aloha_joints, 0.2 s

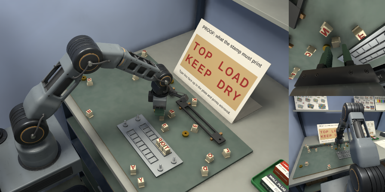R joints 7 40 91 0 50 31, 565 -59 68, 0 0 -100, -61 -79 -1, 30. Torso joints 504. Base. Camera -12 -851 1070, 39 62 -69, 84 -54 0
[0.117, 0.693, 1.581, 0.006, 0.865, 0.537, 0.32, 0.504, 0.000, 0.000, 0.000]

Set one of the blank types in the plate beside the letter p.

[0.117, 0.724, 1.586, 0.006, 0.829, 0.536, 0.32, 0.504, 0.000, 0.000, 0.000]
